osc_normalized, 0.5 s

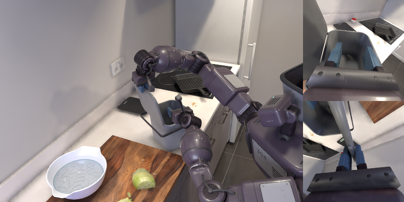R 546 -497 372, 0 -33 -94, 97 21 -8, 14. L 400 -452 240, 5 -98 -17, -100 -5 1, 54. Camera 833 623 981, -24 -83 -51, -95 31 -5

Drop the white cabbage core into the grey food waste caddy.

[-0.002, 0.001, -0.003, 0.006, -0.002, 0.000, 0.10, 0.000, 0.000, 0.000, 0.000, 0.000, 0.000, -0.15]
